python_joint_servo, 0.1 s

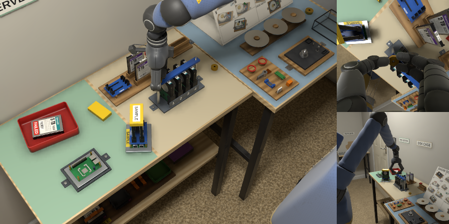R joints 143 -9 -131 96 -34 46 -121, 682 216 126, 1 0 -100, 77 -64 1, 14, tips 0 -19 158, 15 17 159, -15 18 160. Torso joints 444. Camera -95 732 1170, 50 -36 -79, -58 -81 0
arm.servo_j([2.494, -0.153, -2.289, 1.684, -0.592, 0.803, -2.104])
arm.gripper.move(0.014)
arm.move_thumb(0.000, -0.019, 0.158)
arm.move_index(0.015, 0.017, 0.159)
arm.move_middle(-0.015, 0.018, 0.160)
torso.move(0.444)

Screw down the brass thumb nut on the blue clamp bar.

arm.servo_j([2.435, -0.115, -2.211, 1.668, -0.730, 0.781, -1.685])
arm.gripper.move(0.000)
arm.move_thumb(0.000, -0.005, 0.150)
arm.move_index(0.015, 0.006, 0.153)
arm.move_middle(-0.015, 0.005, 0.153)
